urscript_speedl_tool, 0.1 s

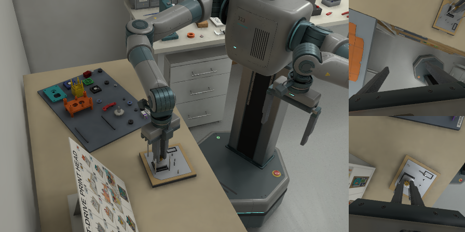R -11 977 899, -1 100 1, 76 0 65, 20. L 375 792 859, 0 100 0, -74 0 67, 128. Base. Camera 1043, 3 66 75, 100 -4 0

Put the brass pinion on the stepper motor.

speedl(in_tool([-0.007, 0.005, 0.006, 0.00, 0.00, 0.00]), a=5) # right
rq_move(196) # right
speedl(in_tool([0.000, 0.000, 0.000, 0.00, 0.00, 0.00]), a=5) # left
rq_move(0) # left
set_base([0.000, 0.000, 0.00])
